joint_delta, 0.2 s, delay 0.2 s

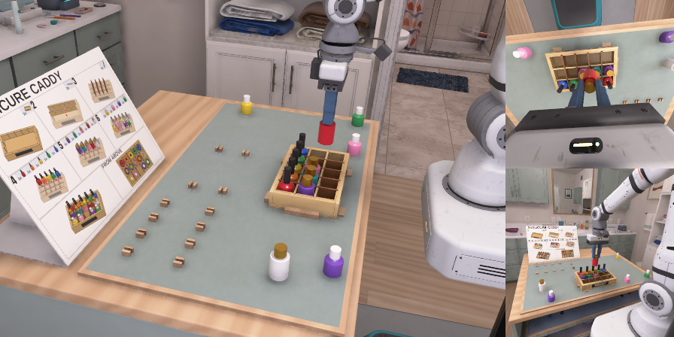R joints -12 -1 126 1 55 13, 404 78 195, 0 1 -100, 1 100 1, 21. Torso joints 522. Base. Camera 336 1026 601, 20 -84 -50, -97 -25 4

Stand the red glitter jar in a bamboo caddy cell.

R598554520494426405480 B500500500
